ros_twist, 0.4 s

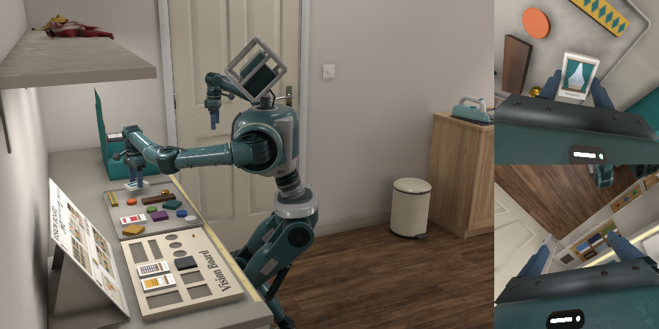R 280 -360 204, 0 0 -100, 0 100 0, 110. L 558 24 53, 0 0 -100, 70 -72 0, 55. Base. Camera -56 1843 767, 8 -94 -33, -100 -8 -2

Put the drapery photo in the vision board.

right_twist: {linear: {x: 0.000, y: 0.000, z: 0.000}, angular: {x: 0.00, y: 0.00, z: 0.00}}
right_gripper: {position: 0.110}
left_twist: {linear: {x: -0.081, y: 0.206, z: 0.033}, angular: {x: 0.01, y: 0.00, z: -0.10}}
left_gripper: {position: 0.045}
cmd_vel: {linear: {x: 0.000, y: 0.000}, angular: {z: 0.000}}
